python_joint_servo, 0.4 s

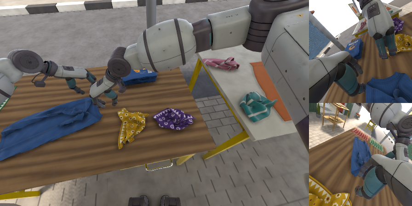R joints 118 14 -110 105 93 -35 -9, 533 232 900, 0 -1 -100, -11 99 -1, 34, tips 22 31 153, 30 85 154, 6 85 155. L joints 59 74 -41 110 91 -54 -28, 629 367 901, 1 0 -100, -61 79 0, 34, tips 21 -31 153, 30 -85 154, 6 -85 154. Torso joints 458. Base. Head 0 56. Camera 198 0 1404, 56 0 -83, 0 -100 0
right.servo_j([2.055, 0.249, -1.915, 1.836, 1.621, -0.604, -0.157])
right.gripper.move(0.034)
right.move_thumb(0.022, 0.031, 0.153)
right.move_index(0.030, 0.085, 0.154)
right.move_middle(0.006, 0.085, 0.155)
left.servo_j([1.024, 1.286, -0.723, 1.924, 1.582, -0.947, -0.483])
left.gripper.move(0.034)
left.move_thumb(0.021, -0.031, 0.153)
left.move_index(0.030, -0.085, 0.154)
left.move_middle(0.006, -0.085, 0.154)
torso.move(0.458)
base.move(0.000, 0.000, 0.000)
head.move(-0.001, 0.977)

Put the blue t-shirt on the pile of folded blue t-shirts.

right.servo_j([1.965, 0.131, -1.820, 1.713, 1.813, -0.740, -0.530])
right.gripper.move(0.033)
left.servo_j([1.032, 1.265, -0.708, 1.843, 1.734, -1.056, -0.785])
torso.move(0.461)
